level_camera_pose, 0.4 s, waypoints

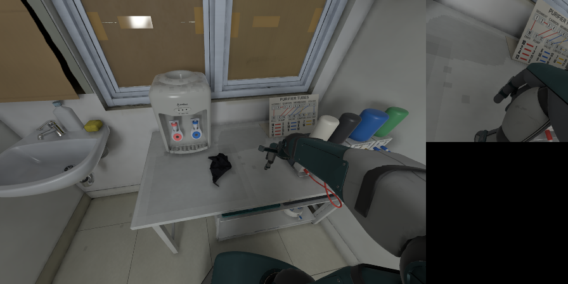R 246 496 421, -15 99 1, 36 5 93, 32, tips 15 14 124, 15 79 125, 6 44 75. Base. Camera 1397, 0 66 75, 100 0 0
R561624355485599501536505593032t500500500i500500500m500500500 B500500500

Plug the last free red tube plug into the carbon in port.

R536629358507600503483498599033
